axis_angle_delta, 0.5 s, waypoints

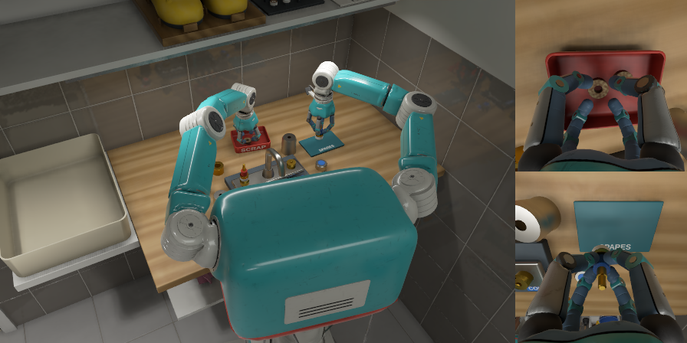R 534 -222 912, 0 -1 -100, -53 -85 1, 14, tips 0 -13 123, 13 0 123, 0 15 124, -14 0 122. L 628 11 853, 20 -11 -97, 68 -70 22, 32, tips 0 21 123, 22 0 122, 0 -24 123, -22 0 123. Base. Camera -542 255 1857, 69 -17 -70, -24 -97 0

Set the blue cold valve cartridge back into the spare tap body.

right position: -7.0 9.3 3.2; rotation: 0.60 0.80 0.00 0.2; gripper: 0.0; thumb: 0.0 1.8 -1.1; index: -2.8 0.4 -2.0; middle: 0.0 -3.1 -2.1; ring: 2.7 0.4 -1.9
left position: -2.7 2.8 3.5; rotation: 0.20 0.68 0.71 3.9; gripper: 3.8; thumb: 0.0 0.4 0.0; index: 0.4 0.0 0.0; middle: 0.0 -0.2 0.0; ring: -0.4 0.0 0.1
base: 0.0 0.0 0.0
